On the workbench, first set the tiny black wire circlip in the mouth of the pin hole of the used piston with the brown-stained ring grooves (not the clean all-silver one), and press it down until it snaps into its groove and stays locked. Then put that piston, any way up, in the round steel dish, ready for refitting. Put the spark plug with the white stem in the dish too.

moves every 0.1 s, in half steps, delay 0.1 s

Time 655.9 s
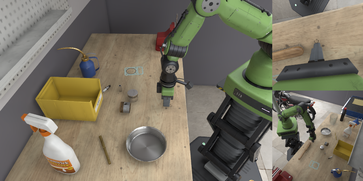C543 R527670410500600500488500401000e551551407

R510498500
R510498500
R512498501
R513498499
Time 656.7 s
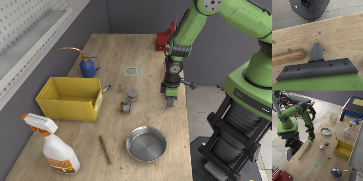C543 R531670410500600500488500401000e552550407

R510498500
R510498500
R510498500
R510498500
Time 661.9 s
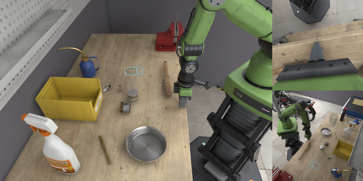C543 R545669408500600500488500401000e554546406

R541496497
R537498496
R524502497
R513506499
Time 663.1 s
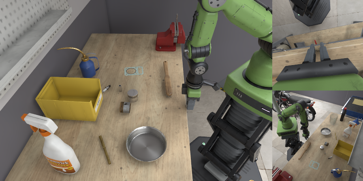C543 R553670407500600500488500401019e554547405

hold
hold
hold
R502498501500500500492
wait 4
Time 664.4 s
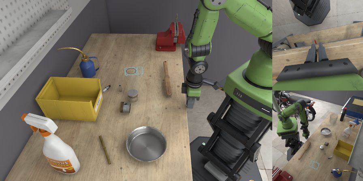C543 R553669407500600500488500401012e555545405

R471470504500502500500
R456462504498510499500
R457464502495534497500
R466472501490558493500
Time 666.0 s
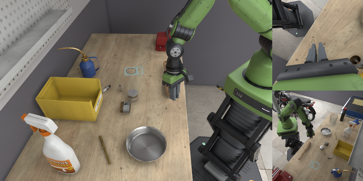C543 R534656407506599487426496433010e559539413

R501512506505468503500
R500514507505466503500
R501512506505466506500
R501512506505466506500
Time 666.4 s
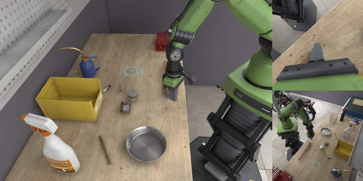C543 R534659408505600492445496416000e558541411

R501512506504466505500
R499514504504468505500
R499512504505468503500
R501510503505470503500
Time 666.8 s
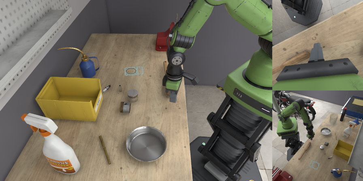C543 R534662409503600496465497406000e556543408

R501508503504474505500
R502506504502480504500
R501508503502486501500
R501510503502490501500
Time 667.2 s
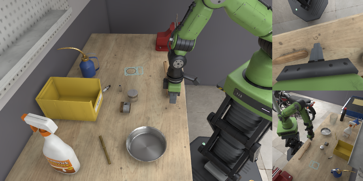C543 R534665410501600499486499401000e555544406

R502514501
R502518501
R502516501
R502510501
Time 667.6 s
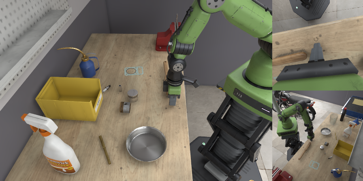C543 R533668410500600500489500401000e553547406

R502506501
R502504501
hold
hold
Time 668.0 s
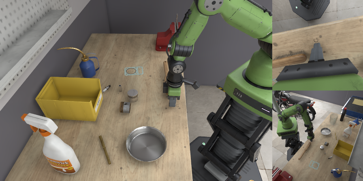C543 R533670410500600500489500401000e552549406

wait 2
R504498501
R509498501
R512498501
R510498500
R508498498
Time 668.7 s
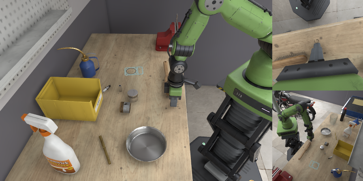C543 R535670410500600500489500401000e552549406

R510498500
R510498500
R509498501
R509498501
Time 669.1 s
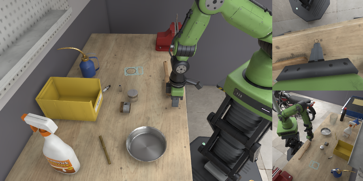C543 R537670409500600500489500401000e553548405

R510498500
R510498500
R510498500
R510498500
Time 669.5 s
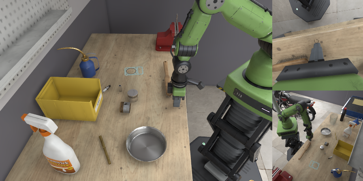C543 R538670409500600500489500401000e553548405

R510498500
R510498500
R512498501
R512498501
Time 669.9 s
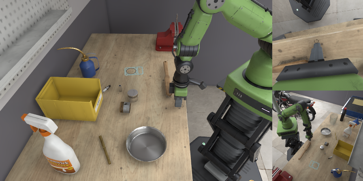C543 R540670409500600500489500401000e553548405

R510498500
R510498500
R510498500
R510498500
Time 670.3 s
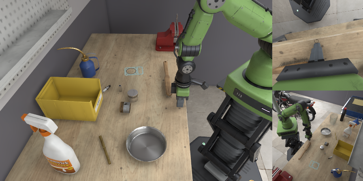C543 R542670409500600500489500401000e553547405

R510498500
R510498500
R507498500
R504498501
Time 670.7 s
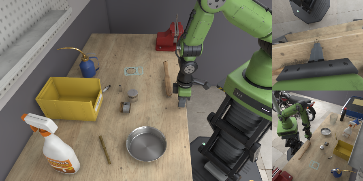C543 R544670409500600500489500401000e553547405

R504498501
hold
hold
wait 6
R502492501
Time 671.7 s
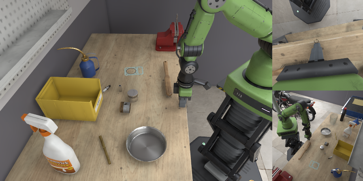C543 R544670409500600500489500401000e553547405

R504486501500500500519
R520488499
R538492497
R543496498
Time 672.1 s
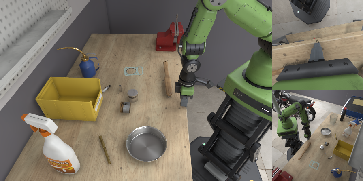C543 R546668408500600500489500401000e555545404

R537498496
R524502497
R512506501
R506508502
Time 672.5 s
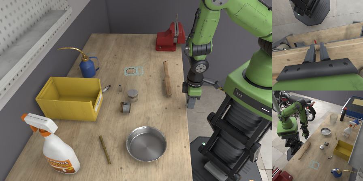C543 R554669407500600500489500401019e555545404

R502508501
R499504502
R497500501
R499498502
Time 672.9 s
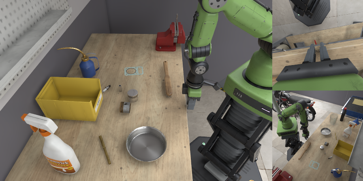C543 R554670408500600500489500401019e554547404

R499498502
R499498502
hold
hold
hold
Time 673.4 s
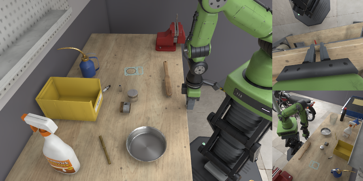C543 R553670408500600500489500401019e554547404

hold
R502498501500500500492
hold
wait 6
R502492501
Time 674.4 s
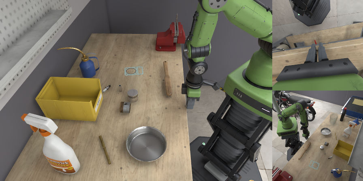C543 R553670408500600500489500401012e554547404

R501486503
R496482502
R489480502
R471470504500504500500
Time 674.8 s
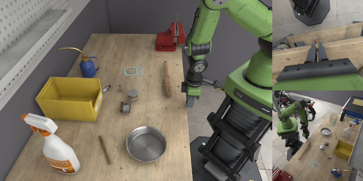C543 R552668408500600500489500401012e555545404

R456462504498512499500
R457466502493534495500
R464472499491558492500
R467474499491568492500
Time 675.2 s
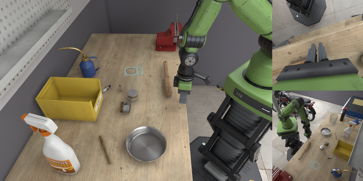C543 R544661408503600497471498404012e559540406

R465474498490570490500
R463474497488572492500
R461476497488572492500
R461478497490572490500
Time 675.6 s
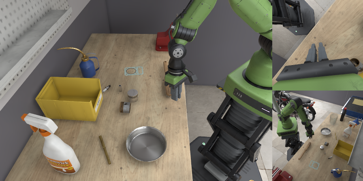C543 R536656407505599488430495428012e560539411

R461480497490572490500
R461482497488572492500
R461486497487570494500
R459490496482568502500
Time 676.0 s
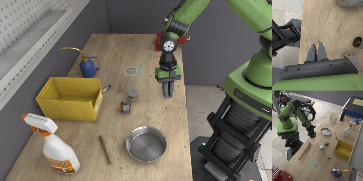C543 R526652406502597477402498482012e559540417

R455492495477566513500
R455494495475566519500
R453496497472566522500
R453498497472566522500
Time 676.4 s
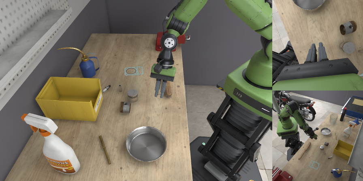C543 R516651406479591464406491532012e560541426

R454500500474566523500
R456502501474564523500
R456504504475564522500
R458502505476562520500
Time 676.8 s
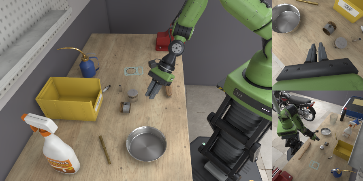C543 R505651406448578466435489575012e559545432

R463502504476556520500
R471502504481548516500
R476502503486538513500
R484498501490526510500
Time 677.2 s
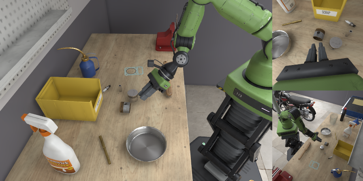C543 R497652407428566479470497595012e554552431

R492498502494518508500
hold
hold
hold
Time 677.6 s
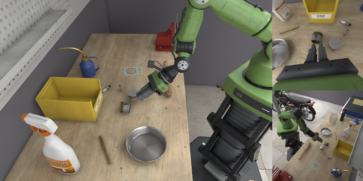C543 R495652407423562485480500598012e552554428

hold
R502498501
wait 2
R481496496
R458494490
R446492487500502500500
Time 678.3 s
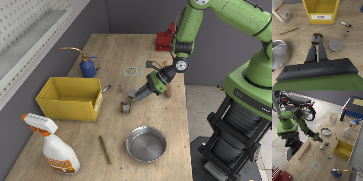C543 R492652406423562484480500598012e552554427

R444492486
R455494488
R468496493
R481502496
